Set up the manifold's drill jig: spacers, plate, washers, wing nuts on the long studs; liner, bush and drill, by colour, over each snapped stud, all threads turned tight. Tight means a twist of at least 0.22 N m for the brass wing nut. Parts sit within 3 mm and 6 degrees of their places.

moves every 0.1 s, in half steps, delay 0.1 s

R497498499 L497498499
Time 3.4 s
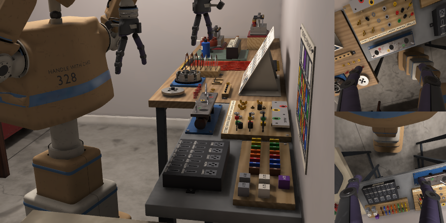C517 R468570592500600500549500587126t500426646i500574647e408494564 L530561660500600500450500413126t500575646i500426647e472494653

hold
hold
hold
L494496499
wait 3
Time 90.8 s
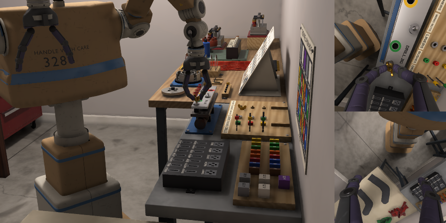C517 R413556546500600500582500557126t500426646i500574647e355480544 L521608627500600500599500511010t500513646i500487646e488497608

L498504501499508498500
L498500501499546498500
L498498501500586500500
L498498501500606500500e503500501
L498498501500614500500
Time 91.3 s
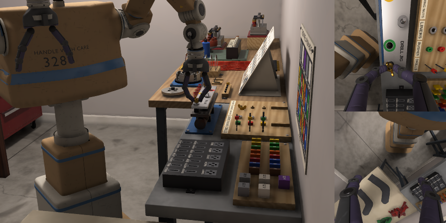C517 R413556546500600500582500557126t500426646i500574647e355480544 L521609627500600500596500470010t500513646i500487646e489498607

L498498501500612500500
L498498501500604500500e501500502
L498498501500570500500
hold
hold
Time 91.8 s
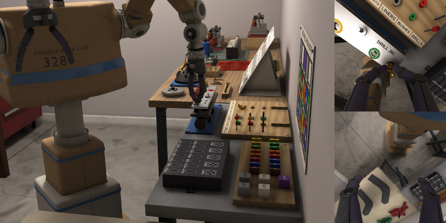C517 R413556546500600500582500557126t500426646i500574647e355480544 L521609627500600500545500411010t500513646i500487646e490498608

hold
L516492501t500493497i500510496
L533486499500498500500t500501500i500501500
L542488483499496498500t500503500i500499500
L534494465t500507501i500497499
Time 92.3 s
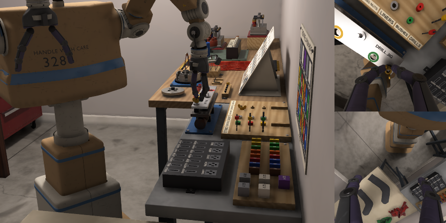C517 R413556546500600500582500557126t500426646i500574647e355480544 L525608627500600500546500411011t500512645i500484647e491497609

L514498449500496500500t500511501i500493499
L490498446i500494498
L465498466499496498500t500506500
L448498495499496498500
L450498522
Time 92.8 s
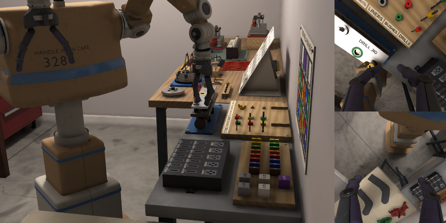C517 R414556546500600500582500557126t500426646i500574647e355480544 L525608617500600500548500412032t500524646i500475646e487499606

L465498541498496501500
L492498549498494501500e525490519
L517498546i500496502e539492522
L535498529500496500500i500496502e539500517
L541498510e531506510
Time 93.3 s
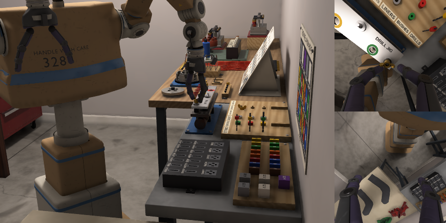C517 R413556546500600500582500557126t500426646i500574647e355480544 L522608626500600499551499414032t500524646i500476646e488497608

L538498488502498499500e518508502
L531498471502496499500
L512500458i500503500
L489502452499498498500i500506499
L466500468499496498500i500508499
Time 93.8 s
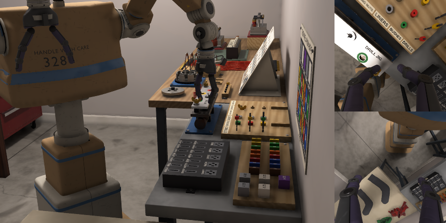C517 R413556546500600500582500557126t500426646i500574647e355480544 L529608620500600501553500415039t500524646i500469648e491498608

L447498490498496501500i500508498
L445498516498496501500i500506499
L457498537498496501500
L485498549500496500500i500497501
L511498548500496500500i500494502
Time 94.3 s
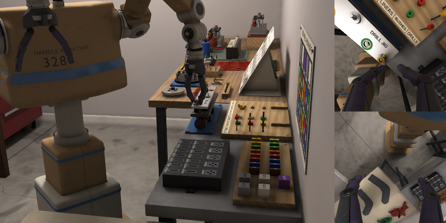C517 R413556546500600500582500557126t500426646i500574647e355480544 L520608621500600499556499417025t500524646i500483645e485498606

L533498533500496500500i500493502
L541498513500496500500i500493502
L542498490i500496501e526504509
L533500475500498500500i500499500
L515500458500496500500i500502499
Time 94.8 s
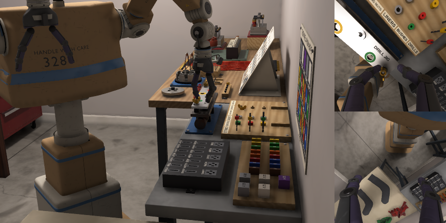C517 R413556546500600500582500557126t500426646i500574647e355480544 L528608625500600500558500419037t500524646i500471648e493498610

L493500451i500505498
L468498464499496498500i500507498
L447498486i500507499
L444498514500496500500i500505499
L456498535500496500500i500501500
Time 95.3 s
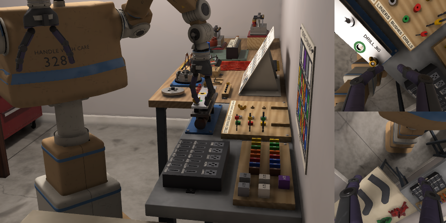C517 R414556546500600500582500557126t500426646i500574647e355480544 L524609618500600500561500420029t500524646i500479645e487498606

L484498547498496501500i500497501
L509498548498496501500i500495502
L531498534500496500500i500494502
L540498516502496499500i500494502
L542498493500496500500e524504510
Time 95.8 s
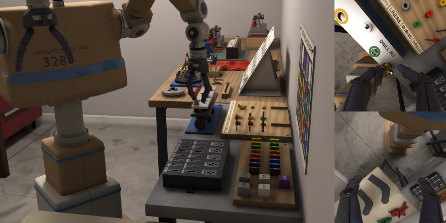C517 R413556546500600500582500557126t500426646i500574647e355480544 L524609627500600500564500423032t500524646i500476647e490497609

L536498478e515506504
L519500460499498498500e497508492
L498500451499496498500i500505499
L471498464i500507498
L450498484500496500500i500508498
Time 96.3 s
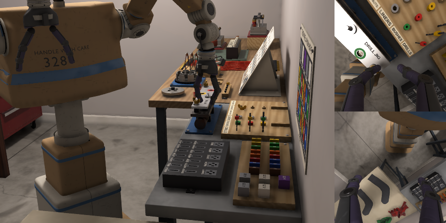C517 R414556546500600500582500557126t500426646i500574647e355480544 L530609619500600500566500425036t500524646i500472648e492499609

L444498510i500506499
L456498531500496500500i500501500
L480500545500496500500i500497501
L503502544500496500500i500494501
L509500530i500493502
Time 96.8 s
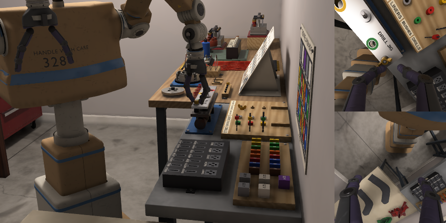C517 R413556546500600500582500557126t500426646i500574647e355480544 L521609624500600500568500427025t500524646i500482645e487497607

L506498515i500493502
L503498508500500500500i500494502
Li500495501
hold
L499498503500504500500t500495500i500504500
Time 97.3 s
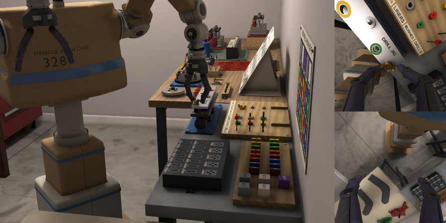C517 R413556546500600500582500557126t500426646i500574647e355480544 L522609626500600499569500427033t500524646i500475647e490497609

L498498504500516500500i500506500
L496500505500530500500t500495500
L497502507500538500500t500500499i500507499e504500499
L497502507500540500500t500487495i500519492
L497500507500540500500t500475489i500534483
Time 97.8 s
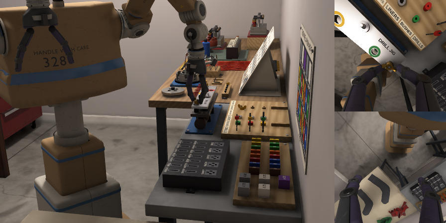C517 R413556546500600500582500557126t500426646i500574647e355480544 L521610627499600500552500414026t500522646i500479647e490497609

L499500506499542498500t500470485i500540476
L498498501499564498500t500478489i500531482
L498498501500586500500t500481491i500527486e500500500
L498498501500590500500t500485494i500522490
L498498501500586500500t500487495i500519492
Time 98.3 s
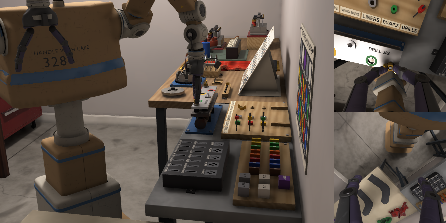C517 R413556546500600500582500557126t500426646i500574647e355480544 L521610627500600500498500400010t500514644i500487644e491498609

L498498501500582500500t500488496i500517493e502500499
L498498501500574500500t500490496i500514494
L499498503500556500500t500492497i500511496
L499498503499538498500t500494498i500508497
L498498501500492500500
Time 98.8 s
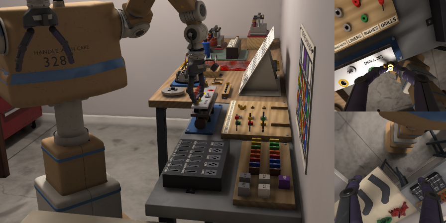C517 R413556546500600500582500557126t500426646i500574647e355480544 L521610627499600500442500418012t500515645i500487645e491497609

Lt500494498i500508497
Lt500494498
hold
hold
L498496501500498500500t500496499i500506498
L498496501500492500500t500499500i500502500
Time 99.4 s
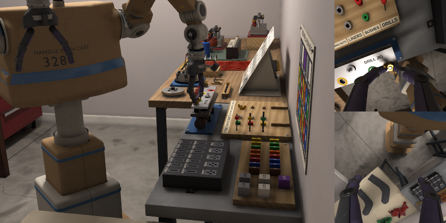C517 R413556546500600500582500557126t500426646i500574647e355480544 L521610627499600500448500415012t500515645i500486645e490498608

L498494501500490500500t500501500i500499500
L497486502499492498500t500503500i500497500
L497466502499490498500t500504500i500496500
L498440501500484500500
L502414503500474500500t500503500i500497500e448448534
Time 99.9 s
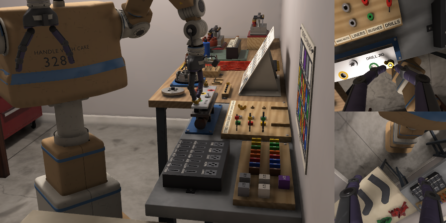C517 R413556546500600500582500557126t500426646i500574647e355480544 L521605627500600500456500410019t500518645i500483645e488495610

L505394507500462500500t500503500i500497500e440442546
L514396517500448500500i500497501e452450547
L525410526501438502500i500497501e477464545
L537442533501432502500t500501501e509478538
L544470540500430500500
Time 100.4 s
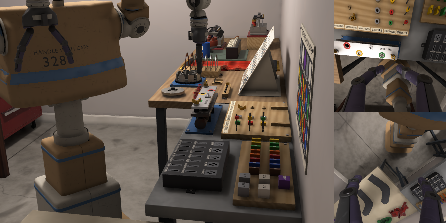C517 R413556546500600500582500557126t500426646i500574647e355480544 L525581631500600499498499400027t500522645i500479646e476482621

L549494544500430500500
L552508547502428499500
L553524549502430499500
L554534550502428499500e574514529
L554540550500428500500
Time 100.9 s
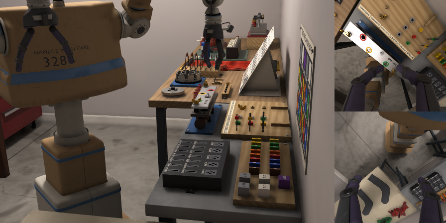C517 R413556546500600500582500557126t500426646i500574647e355480544 L539583642499600500559500419028t500523646i500478646e489482628

L555542552502430499500
L555544552502430499500
L554546550501430497500
L553548549501430497500
L553556549501428497500e566542549
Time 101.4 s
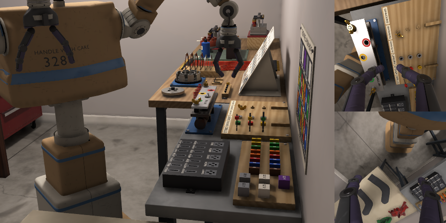C517 R414556546500600500582500557126t500426646i500574647e355480544 L554596656499600500596501471028t500523646i500478646e509489638

L550564548502430499500e564548551
L548572545502430499500e561558550
L541584538502436499500e558566545
L529586528501446497500
L517572517501462497500
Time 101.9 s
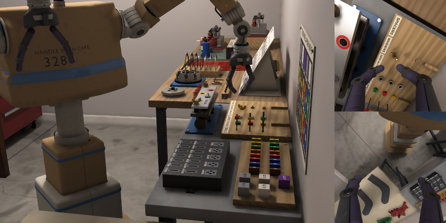C517 R414556546500600500582500557126t500426646i500574647e355480544 L568616667499600500595501531028t500523646i500478646e526503651

L506554508501478497500
L499528503501490497500
hold
hold
L497496499
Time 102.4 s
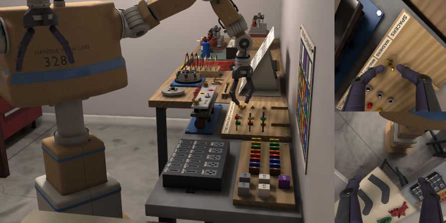C517 R413556546500600500582500557126t500426646i500574647e355480544 L569626668500600500589500545028t500523646i500478646e532512655

L497500499500498500500t500494500i500504500
L498516501500482500500
L498532501500468500500t500494499i500504500
L498526501499474498500t500494500i500504500
Lt500495500i500504500
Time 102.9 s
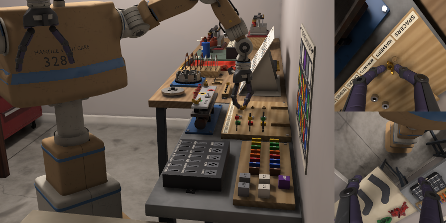C517 R414556546500600500582500557126t500426646i500574647e355480544 L570631668499600500582500558017t500516646i500482646e533515656

Lt500495500i500504500
Lt500498499i500503499
Lt500493497i500511496
Lt500489494i500518492
Lt500488494i500519492
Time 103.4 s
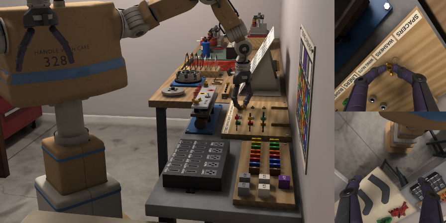C517 R413556546500600500582500557126t500426646i500574647e355480544 L570631668500600500581500559012t500512646i500484646e534516656

Lt500487494i500519492
L496490501t500488495
L494482499
L483462493
L467444484
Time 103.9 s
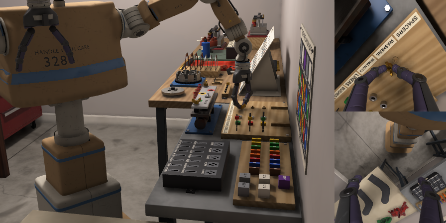C517 R414556546500600500582500557126t500426646i500574647e355480544 L569629668500600500581500559010t500512645i500485646e533515656

L444432471
L424428460
L411430455501500502500e438424463
L405436451e430428466
L407440453e425440452
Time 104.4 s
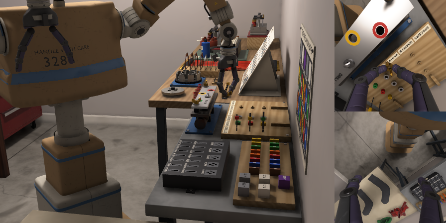C517 R413556546500600500582500557126t500426646i500574647e355480544 L552612659501600500581499559010t500512645i500485646e521497648

L412444456e425452440
L429456464e436470442
L449468475e453484452
L472484488e476496473
hold
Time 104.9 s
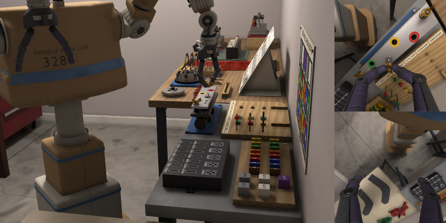C517 R413556546500600500582500557126t500426646i500574647e355480544 L534601650501600500581499559010t500512645i500485646e503485636

hold
hold
L499514503
L502528503
L502528503
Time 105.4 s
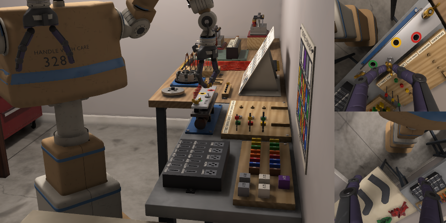C517 R413556546500600500582500557126t500426646i500574647e355480544 L534603650500600500581500559010t500512645i500485646e503486635

L499520503
L497514502
L496510501
L497506499
L497504499500506500500
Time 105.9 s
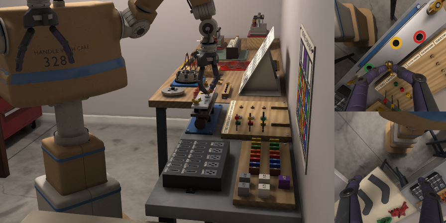C517 R413556546500600500582500557126t500426646i500574647e355480544 L534609650500600500581500559010t500512645i500485646e509490634

L497500499500544500500
L497498499499586498500e499502496
L499496498499608498500
L499496498500614500500
L497496499500612500500e499502491
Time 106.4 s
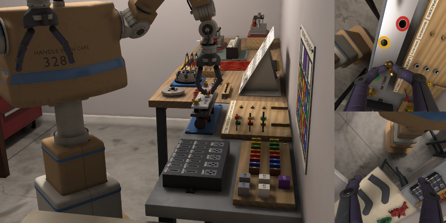C517 R413556546500600500582500557126t500426646i500574647e355480544 L534609650500600500600500502010t500512645i500485646e509491633

L496496498500606500500
L497496499499570498500
L497496499499526498500
hold
hold
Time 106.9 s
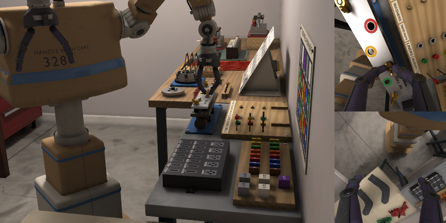C517 R413556546500600500582500557126t500426646i500574647e355480544 L534609650500600500583500444010t500512645i500485646e509492631

L512490511500498500500t500491496i500515494
L527486518t500497499i500505498
L545486508502496499500t500501500i500499500
L549494486t500508502i500497500e511508505
L535498463500496500500t500509501i500496499
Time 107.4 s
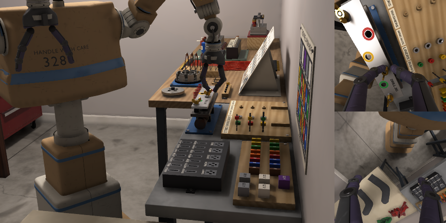C517 R413556546500600500582500557126t500426646i500574647e355480544 L540608651500600500584500446013t500510645i500481647e510492633

L516500450499496498500t500512501i500494499
L484498455499496498500i500495499
L458498471t500506500
L444496497500496500500i500497500
L448498519500496500500t500501500
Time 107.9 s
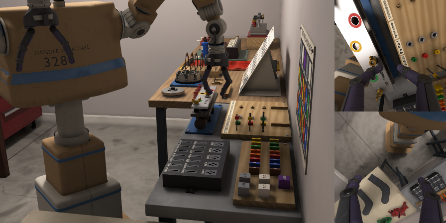C517 R414556546500600500582500557126t500426646i500574647e355480544 L539608642500600500585500448031t500524646i500476645e508492629

L468498539500496500500i500495501
L492498549500496500500i500495501
L515498543500496500500i500495501
L530498530500496500500i500496501e523504526
L540496509500496500500
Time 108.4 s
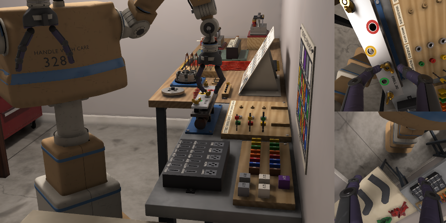C517 R413556546500600500582500557126t500426646i500574647e355480544 L536608651500600500587500451037t500524646i500471647e509491632

L542498490i500502500
L532500468500498500500i500505500
L514500454500496500500i500507500
L485498454i500509499
L455498463499496498500i500508499
